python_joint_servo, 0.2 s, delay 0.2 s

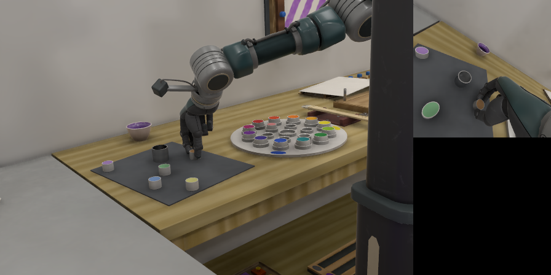R joints 38 14 -89 87 1 -76 93, 445 80 25, 0 1 -100, 100 -8 0, 20, tips 15 29 125, 24 64 126, 6 65 125, -10 40 66, -21 39 60. Torso joints 872. Base. Camera -471 439 372, 87 -37 -31, -41 -91 -7
arm.servo_j([0.656, 0.241, -1.555, 1.515, 0.013, -1.318, 1.620])
arm.gripper.move(0.020)
arm.move_thumb(0.015, 0.029, 0.125)
arm.move_index(0.024, 0.064, 0.126)
arm.move_middle(0.006, 0.065, 0.125)
arm.move_ring(-0.010, 0.040, 0.066)
arm.move_little(-0.021, 0.039, 0.060)
torso.move(0.872)
base.move(0.000, 0.000, 0.000)

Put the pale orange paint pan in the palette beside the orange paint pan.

arm.servo_j([0.664, 0.254, -1.543, 1.559, 0.024, -1.351, 1.608])
arm.gripper.move(0.003)
arm.move_thumb(0.017, 0.046, 0.119)
arm.move_index(0.022, 0.056, 0.123)
arm.move_middle(0.006, 0.058, 0.122)
arm.move_ring(-0.010, 0.040, 0.063)
arm.move_little(-0.020, 0.039, 0.057)
